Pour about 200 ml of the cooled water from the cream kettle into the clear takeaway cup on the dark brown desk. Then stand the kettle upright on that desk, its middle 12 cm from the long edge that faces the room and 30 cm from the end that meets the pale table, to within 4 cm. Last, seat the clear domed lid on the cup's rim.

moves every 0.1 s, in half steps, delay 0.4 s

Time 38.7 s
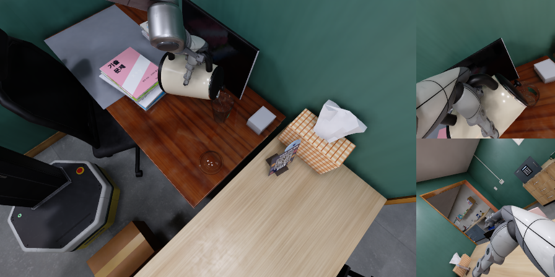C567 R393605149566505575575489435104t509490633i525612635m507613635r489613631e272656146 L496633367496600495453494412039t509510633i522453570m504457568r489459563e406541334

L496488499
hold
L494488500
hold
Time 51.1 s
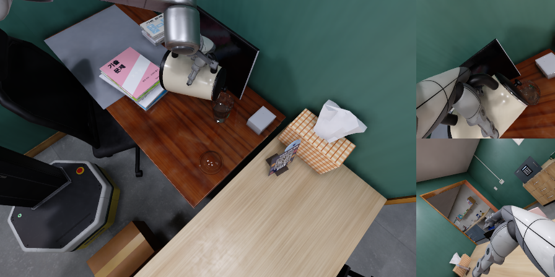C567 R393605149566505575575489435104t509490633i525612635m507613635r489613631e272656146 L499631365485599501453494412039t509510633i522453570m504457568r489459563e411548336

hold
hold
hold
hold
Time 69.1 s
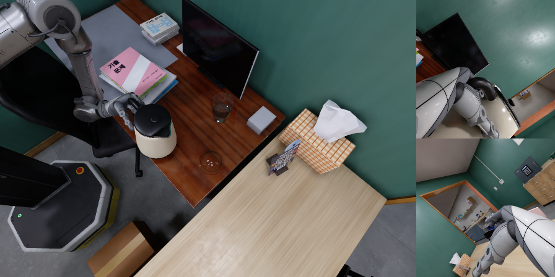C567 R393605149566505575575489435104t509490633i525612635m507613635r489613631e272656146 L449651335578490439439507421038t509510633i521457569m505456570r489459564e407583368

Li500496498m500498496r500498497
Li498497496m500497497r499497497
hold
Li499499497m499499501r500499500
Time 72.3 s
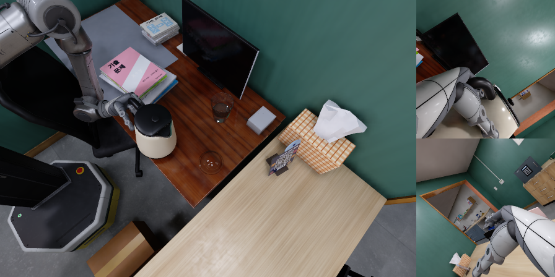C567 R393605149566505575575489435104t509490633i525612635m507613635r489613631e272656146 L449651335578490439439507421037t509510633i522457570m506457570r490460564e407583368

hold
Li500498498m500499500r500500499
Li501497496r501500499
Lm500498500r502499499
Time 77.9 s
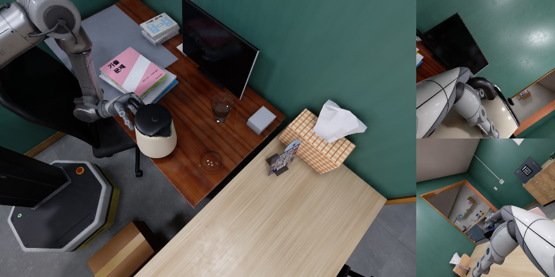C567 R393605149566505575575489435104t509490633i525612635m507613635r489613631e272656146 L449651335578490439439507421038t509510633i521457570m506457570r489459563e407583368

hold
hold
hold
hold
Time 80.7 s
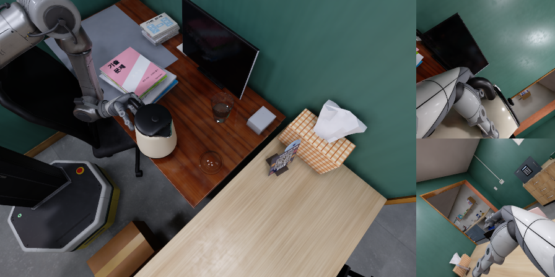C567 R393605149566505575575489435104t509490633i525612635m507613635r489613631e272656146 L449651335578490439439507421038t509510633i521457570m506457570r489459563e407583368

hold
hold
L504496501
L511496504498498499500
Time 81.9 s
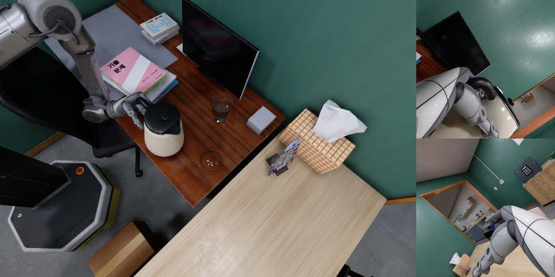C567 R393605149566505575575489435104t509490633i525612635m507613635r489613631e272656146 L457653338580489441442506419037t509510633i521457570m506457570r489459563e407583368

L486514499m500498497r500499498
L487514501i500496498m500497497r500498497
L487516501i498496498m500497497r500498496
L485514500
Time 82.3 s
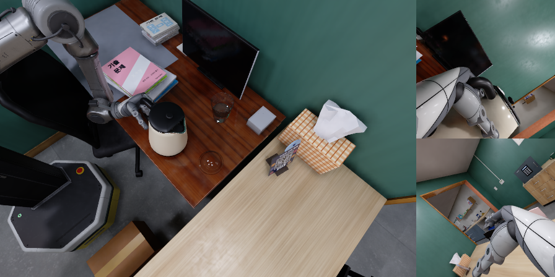C567 R393605149566505575575489435104t509490633i525612635m507613635r489613631e272656146 L458656339581489443443507418037t509510633i523456570m506457570r489460565e408586367

L487514501
L487514501i501499499m500500501r499500500e510514491
L488512502i501499498m500500502r499499501e507512494
L493508502i502498498m500500503e503508497
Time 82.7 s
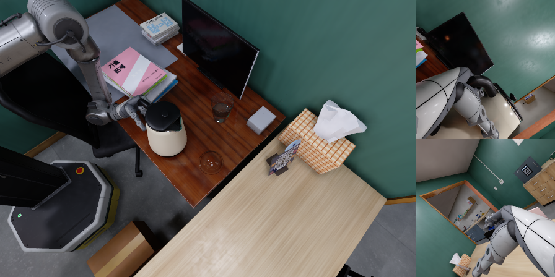C567 R393605149566505575575489435104t509490633i525612635m507613635r489613631e272656146 L455659339581489443443507418038t509510633i522455569m506456568r490459563e409590367

Li501496497r499498499e500506500
L497502501i500496498m499499500r500498498
Li499495498m500499498r500497497
hold
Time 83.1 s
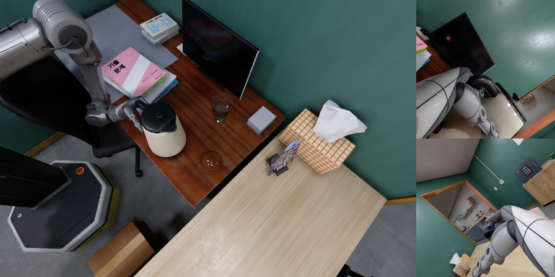C567 R393606149566505575575489435104t509490633i525612635m507613635r489613631e272655146 L453661339581489443443507418038t509511633i522457569m506457570r489460564e411592366

hold
Li500499500m500501499r500500499
Li501498499m500501498r500501498
Lm500501497r501500497
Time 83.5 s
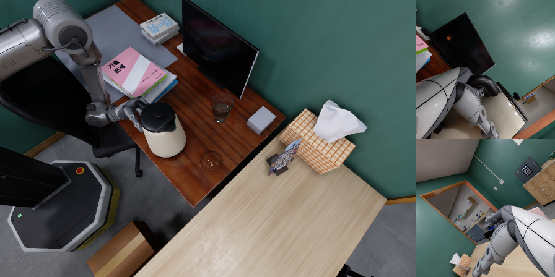C567 R393605149566505575575489435104t509490633i525612635m507613635r489613631e272656146 L453661339581489443443507418039t509511632i522456569m506456570r489459564e410593366

Li501496498m500500497r501499496
Li500496498m500499498r500498496
Lm500498499r500497497
hold
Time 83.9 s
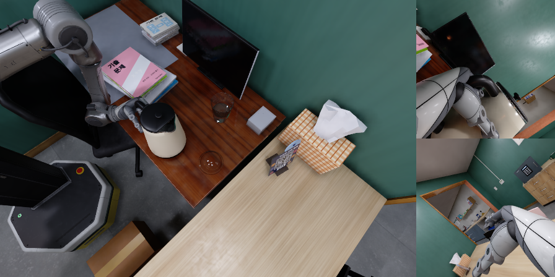C567 R393605149566505575575489435104t509490633i525612635m507613635r489613631e272656146 L453662339581489443443507418039t508512632i522456569m506457569r489460564e410593366

hold
hold
hold
hold
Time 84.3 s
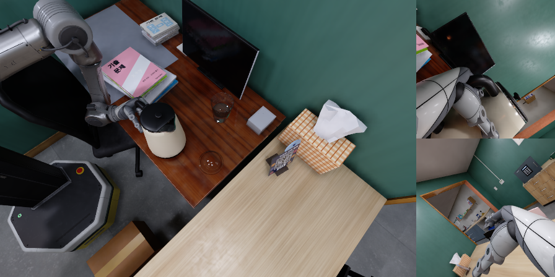C567 R393605149566505575575489435104t509490633i525612635m507613635r489613631e272656146 L453661339581489443443507418040t508512632i522455569m506457568r490460563e410593366

hold
L497502503500500500500
hold
hold
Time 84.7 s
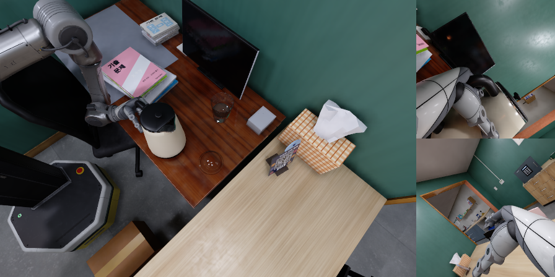C567 R393605149566505575575489435104t509490633i525612635m507613635r489613631e272656146 L453661339581489443443507418040t508512632i522455569m506457568r490460563e410593366

Li500499499m500500501r499499500
Lr498499501
Li500498498r498498501
Li500496497m500498500r498497499
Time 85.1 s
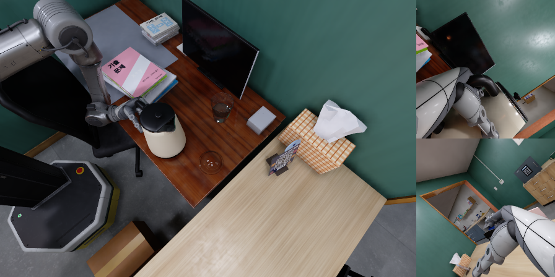C567 R393605149566505575575489435104t509490633i525612635m507613635r489613631e272656146 L453662339581489443443507418040t508512632i522455569m506457568r490460563e410593366

Lr500497498
Lm500498499r501497496
hold
hold
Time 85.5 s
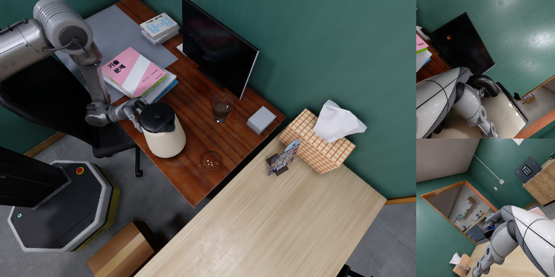C567 R393605149566505575575489435104t509490633i525612635m507613635r489613631e272656146 L453662339581489443443507418040t508513632i522456569m506457570r488460565e410593366

Li500499500m500501499r501500499
Lm500502499r501501499
Li501498499m500502498r501501498
Li501496498r500499497
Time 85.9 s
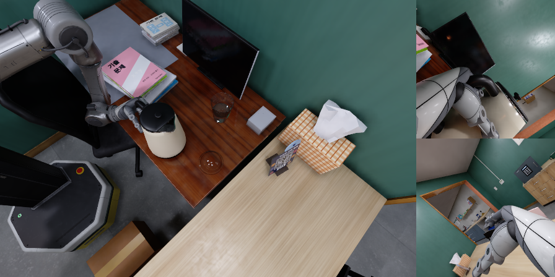C567 R393605149566505575575489435104t509490633i525612635m507613635r489613631e272656146 L453662339581489443443507418041t508512632i522455569m506456570r489459564e410593366

Lm500500498r499498497
Lm500498499r499497497
hold
hold
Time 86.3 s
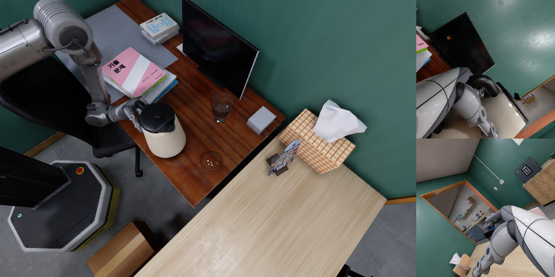C567 R393605149566505575575489435104t509490633i525612635m507613635r489613631e272656146 L453662339581489443443507418040t508513632i522456570m506458569r490461564e410593366

Li500500499m500499501r500499500
Li499499498
Lm500498502r500498500
Li499497497m500498501
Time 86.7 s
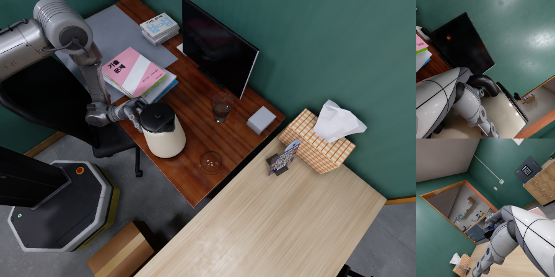C567 R393605149566505575575489435104t509490633i525612635m507613635r489613631e272656146 L453662339581489443443507418040t508513632i523455569m506457568r489460563e410593366

Li500496497m500498500r500497499
Lm500499498r499496497
Li501496497m500500496
hold
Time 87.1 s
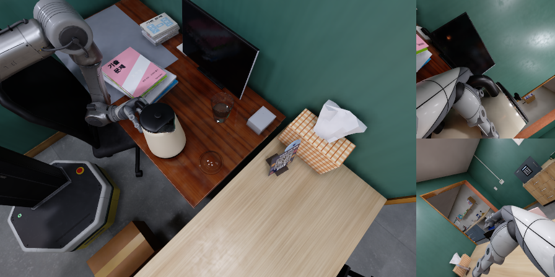C567 R393605149566505575575489435104t509490633i525612635m507613635r489613631e272656146 L453662339581489443443507418041t508513632i522456569m506456570r489460564e410593366

Li501499500m500501499r500501499
Lm500502500r501501499
Li501498499r501501498
Li501497498r501499497
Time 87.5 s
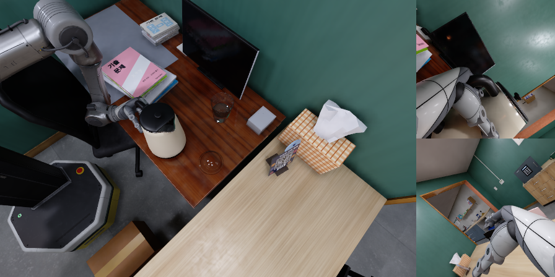C567 R393605149566505575575489435104t509490633i525612635m507613635r489613631e272656146 L453662339581489443443507418041t508513632i522455569m506456569r489459564e410593366

Li500496497m500499499r500498497
Lm500498499r499496497
hold
Li500500499m500499500r499499500
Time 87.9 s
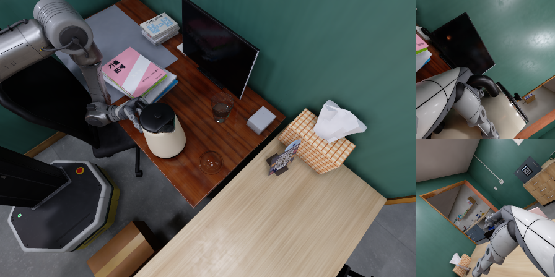C567 R393605149566505575575489435104t509490633i525612635m507613635r489613631e272656146 L453662339581489443443507418040t508513632i523456570m506458569r490461564e410593366

Li500499499r499499501
Li500499498
Li500497497m500499500r500498500
Lr500497498
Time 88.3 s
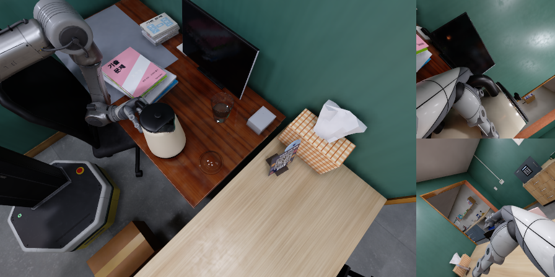C567 R393605149566505575575489435104t509490633i525612635m507613635r489613631e272656146 L453662339581489443443507418041t508513632i522455569m506457569r489460563e410593366

Li500496497m500498499r501497497
Lr501497496
hold
Li501500500m500501500r499500500
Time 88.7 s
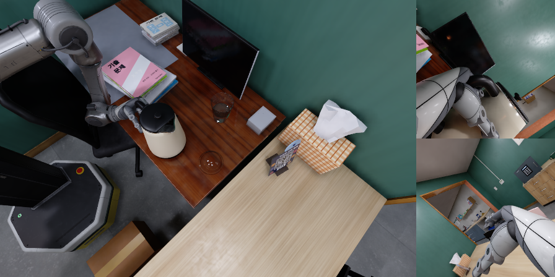C567 R393605149566505575575489435104t509490633i525612635m507613635r489613631e272656146 L453662339581489443443507418041t508513632i522456569m506457570r489460565e410593366

hold
Li501499499m500501499r498500500
Li500497497r498499498
Lm500499498r499498497
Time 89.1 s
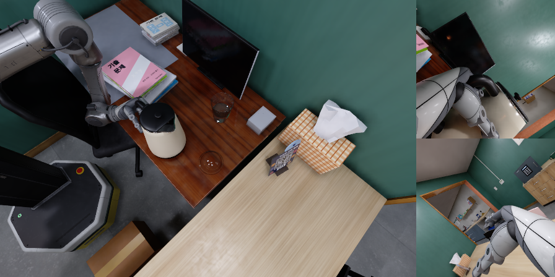C567 R393605149566505575575489435104t509490633i525612635m507613635r489613631e272656146 L453662339581489443443507418041t508513632i522455569m506456569r490459563e410593366

Li499496497m500498498r500497497
Lr502496497
hold
Li501500500m500500501r501500500
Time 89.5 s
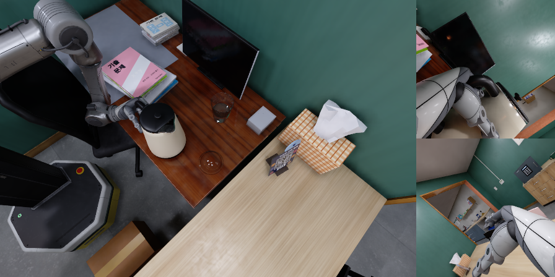C567 R393605149566505575575489435104t509490633i525612635m507613635r489613631e272656146 L453662339581489443443507418040t508513632i522456569m506457569r488460564e410593366

Li501499499
Li502499498m500500501r499500500
Li501497497m500499500r499498499
Li501497496m500499499r499497498
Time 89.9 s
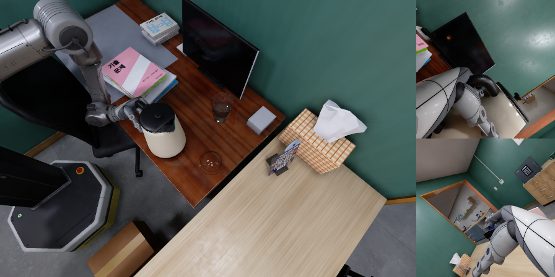C567 R393605149566505575575489435104t509490633i525612635m507613635r489613631e272656146 L453662339581489443443507418041t508513632i522455569m506457569r490459563e410593366

Li500497496m500498498
Li499496497r500497497
hold
Li499499500m500501500r501500499
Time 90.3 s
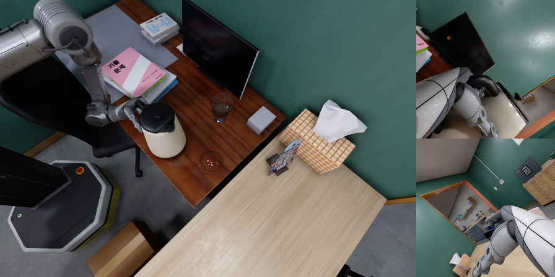C567 R393605149566505575575489435104t509490633i525612635m507613635r489613631e272656146 L453662339581489443443507418041t508513632i523455569m506457570r489460564e410593366

hold
Li501499499r501500499
Li501497497m500500498r501499498
Lr500498498
